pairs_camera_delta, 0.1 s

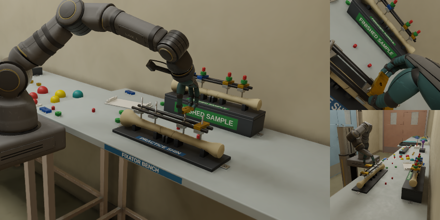R 63 -6 961, -7 95 31, 62 -20 76, 48, tips 13 8 104, 20 68 105, 6 68 105. Base. Camera 423, 7 -95 -31

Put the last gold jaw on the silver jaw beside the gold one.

position x=-2 y=+21 z=+6 grip=-15 thumb thumb_x=+1 thumb_y=+11 thumb_z=-1 index index_x=-1 index_y=-6 index_z=-1 middle middle_x=+0 middle_y=-6 middle_z=-1 | base forward=+0 left=+0 turn_left=+0.0
